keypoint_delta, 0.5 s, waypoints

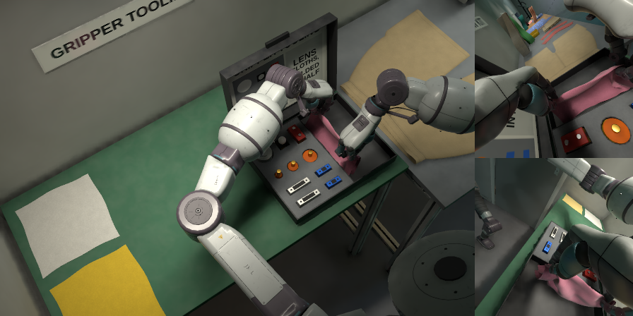R 289 1390 789, 0 100 0, -83 0 -55, 0, tips 18 47 153, 26 64 155, 6 62 154. L 189 1393 949, 0 100 0, -84 0 -55, 0, tips 21 -65 149, 30 -81 154, 6 -85 153. Base. Camera 1490, -4 87 49, 100 4 0

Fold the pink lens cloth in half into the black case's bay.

R525518516500500500500500500t506527490i503481492m500493497 L526518516501500501501500501t503488494i499513496m500500500 B500500500
